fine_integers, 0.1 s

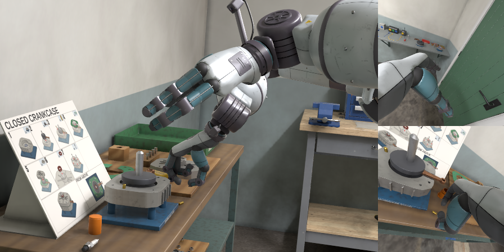R 631 -68 917, 0 0 -100, 97 -24 0, 9, tips 24 37 133, 26 79 135, 8 54 93. L 531 590 1237, 79 5 -61, 9 -100 3, 119, tips 21 14 152, 30 -130 154, 6 -130 154. Base. Camera 272 1553 1380, 21 -96 -17, -97 -23 7
63074,-6812,91750,-24761,-19318,28,884,2423,3737,13314,2629,7889,13509,849,5434,9268,53075,59002,123714,-28062,-1454,-13833,11900,2139,1351,15194,2994,-12960,15360,581,-13011,15448,0,0,0

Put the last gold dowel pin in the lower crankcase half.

63199,-6744,90650,-24759,-19327,19,896,2412,3739,13312,2633,7919,13488,847,5436,9281,53080,59000,123685,-28066,-1453,-13831,11900,2133,1348,15195,2994,-12955,15362,581,-13005,15450,7,0,2
